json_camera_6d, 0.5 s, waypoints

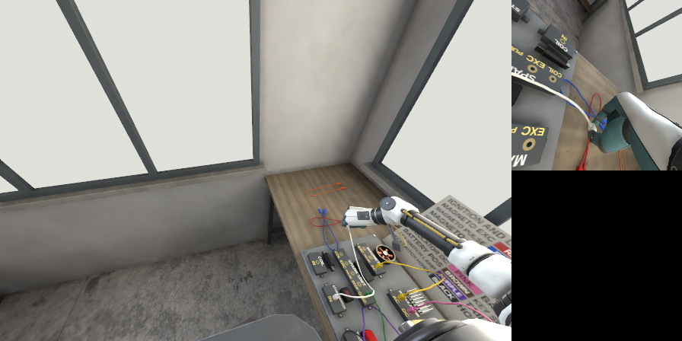R 402 241 745, 9 50 86, -98 -13 17, 1, tips 15 35 124, 16 57 125, 7 45 63, -10 42 56, -22 41 51. Base. Camera 738, -1 -77 -63
{"arm": {"position": [0.402, 0.241, 0.745], "rotation": [-0.199, 0.856, -0.477, -0.976, -0.130, 0.174], "gripper": 0.001, "thumb": [0.015, 0.035, 0.124], "index": [0.016, 0.057, 0.125], "middle": [0.007, 0.045, 0.063], "ring": [-0.010, 0.042, 0.056], "little": [-0.022, 0.041, 0.051]}, "base": [0.000, 0.000, 0.000]}

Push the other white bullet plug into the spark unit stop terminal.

{"arm": {"position": [0.362, 0.221, 0.667], "rotation": [-0.074, 0.551, -0.831, -0.997, -0.041, 0.062], "gripper": 0.000, "thumb": [0.017, 0.052, 0.118], "index": [0.019, 0.041, 0.118], "middle": [0.007, 0.045, 0.063], "ring": [-0.010, 0.041, 0.057], "little": [-0.021, 0.041, 0.051]}, "base": [0.000, 0.000, 0.000]}
